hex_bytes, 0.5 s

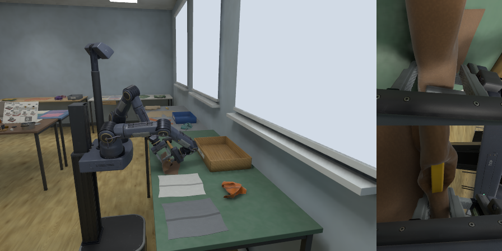R -163 655 1521, -87 50 0, -49 -87 -9, 26. L -164 648 1558, 52 83 -20, 85 -50 16, 70. Base. Camera 688, 0 25 97, 100 0 0

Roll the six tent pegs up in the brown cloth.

800800800800800800CC380C7F882A800800800657800800800
